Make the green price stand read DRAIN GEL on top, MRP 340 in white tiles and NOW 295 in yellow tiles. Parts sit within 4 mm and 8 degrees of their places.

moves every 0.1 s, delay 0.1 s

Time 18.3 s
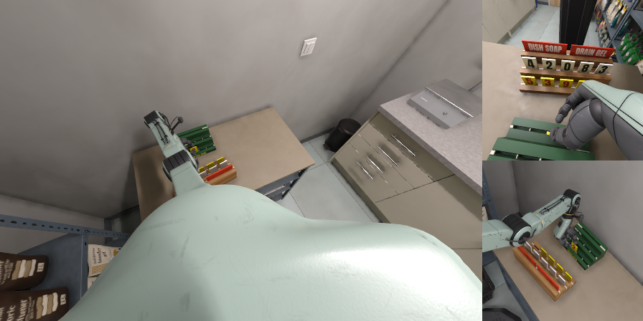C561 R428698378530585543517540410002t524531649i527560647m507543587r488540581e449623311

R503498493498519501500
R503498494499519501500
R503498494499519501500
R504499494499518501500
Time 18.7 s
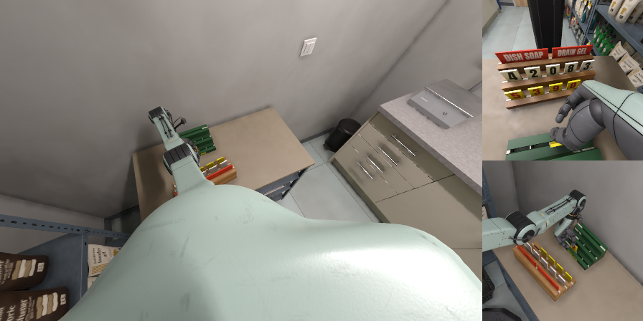C561 R430697374540586531489538408002t524531649i527560647m507543587r488540581e450619315

R504499495499518502500
R504499495499519502500
R503499495498519501500
R503499495498518501500
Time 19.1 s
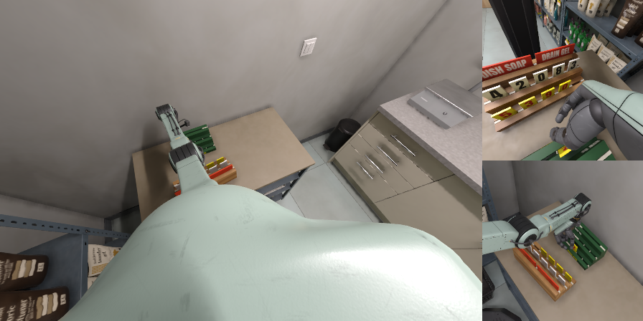C561 R431697371546587518463537415002t524531649i527560647m507543587r488540581e454620317

R503499496499518501500
R504499495499519501500
R504499495499519501500
R504499495499518501500
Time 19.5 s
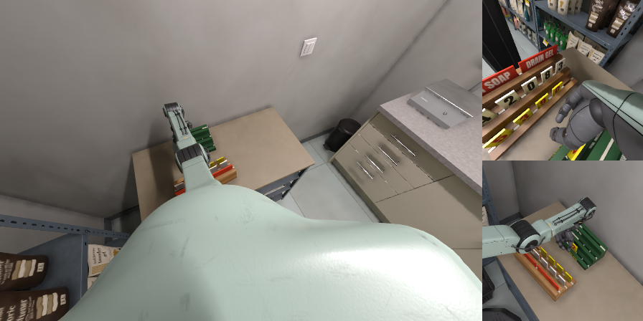C561 R433696369547588502440535428002t524531649i527560647m507543587r488540581e459623317

R504499496499518501500
R504500496499519501500
R504500496499519501500
R504500495499519501500
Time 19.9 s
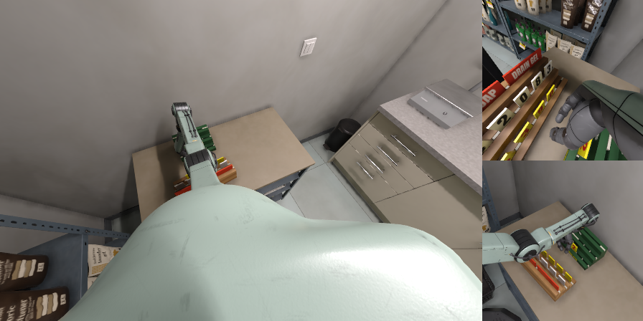C561 R434696366545589488421533447002t524531649i527560647m507543587r488540581e465628315

R504499495498519501500
R505499496498518501500
R504499496499518501500
R504500495499519501500
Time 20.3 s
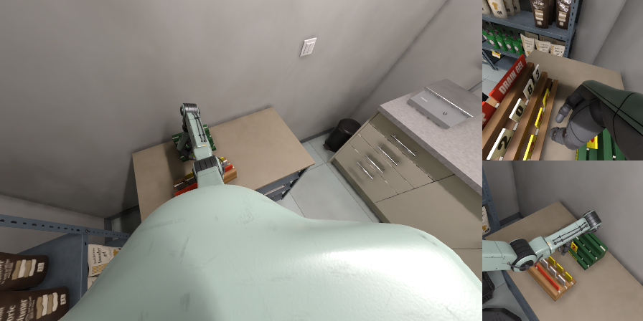C561 R436695364538589474409530471002t524531649i527560647m507543587r488540581e471634312

R504500495499519501500
R505499496499519501500
R505499496499518501500
R505500495499518501500
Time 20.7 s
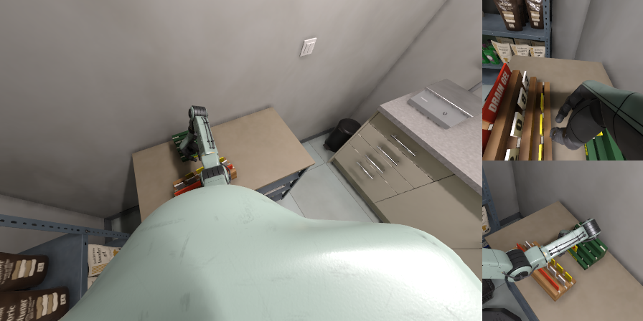C561 R437695361527589463404529499002t524531649i527560647m507543587r488540581e477641306

R505500495499519501500
R504499495499519501500
R504499495498518501500
R505499495498518501500
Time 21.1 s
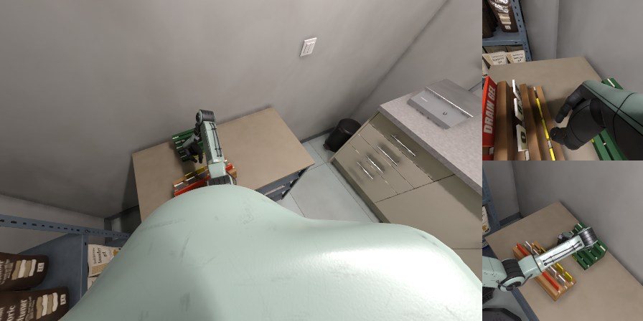C561 R438695359514589456407528525002t524531649i527560647m507543587r488540581e482648298

R505499495499518501500
R505499495499519501500
R504499495499519501500
R504500495499518501500
